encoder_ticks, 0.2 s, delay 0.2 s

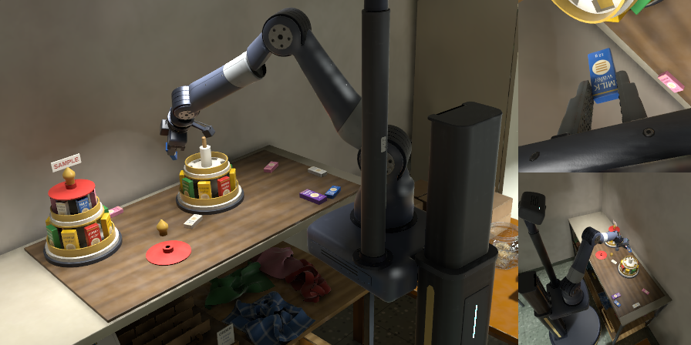R joints -35 43 75 -44 37 4, 623 283 212, 65 -6 -76, -66 45 -60, 27. Torso joints 588. Base. Camera -922 1008 890, 76 -50 -42, -57 -82 -6
1647,2543,2900,1542,2468,2089,27,588,0,0,2048

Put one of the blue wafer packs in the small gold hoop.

1748,2498,2940,1669,2406,2299,22,588,0,0,2048
